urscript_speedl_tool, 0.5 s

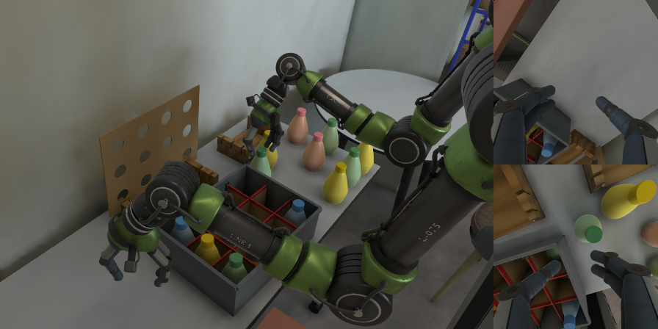R 100 730 1012, 0 100 -1, 79 0 62, 44, tips 0 -31 145, 12 30 147, -12 30 146. L -152 712 546, 0 100 0, -100 0 -2, 60, tips 0 39 146, 12 -38 147, -12 -38 146. Base. Camera 898, 5 62 79, 100 -8 0

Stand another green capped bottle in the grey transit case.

speedl(in_tool([0.038, 0.043, 0.009, -0.01, -0.01, 0.06]), a=5) # right
rq_move(165) # right
set_thumb([0.000, 0.000, 0.000]) # right
set_index([0.000, 0.000, 0.000]) # right
set_middle([0.000, 0.000, 0.000]) # right
speedl(in_tool([-0.001, 0.000, 0.000, 0.00, 0.00, 0.00]), a=5) # left
rq_move(133) # left
set_thumb([0.000, 0.000, 0.000]) # left
set_index([0.000, 0.000, 0.000]) # left
set_middle([0.000, 0.000, 0.000]) # left
set_base([0.000, 0.000, 0.000])
